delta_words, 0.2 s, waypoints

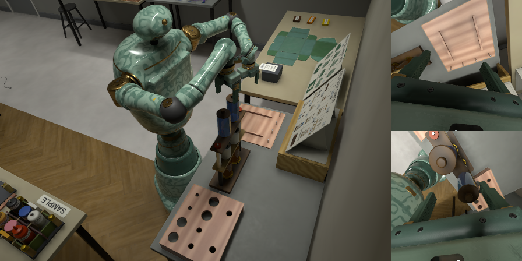R 47 721 889, -1 100 0, 64 0 -77, 88. L 183 939 1229, 0 100 0, 89 0 45, 100. Base. Camera 1234, -8 72 69, 99 11 0

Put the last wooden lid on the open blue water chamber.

R left 77 up 14 near 125 ccw 21 open 12 L left 1 up 1 tipaway 0 B500500500
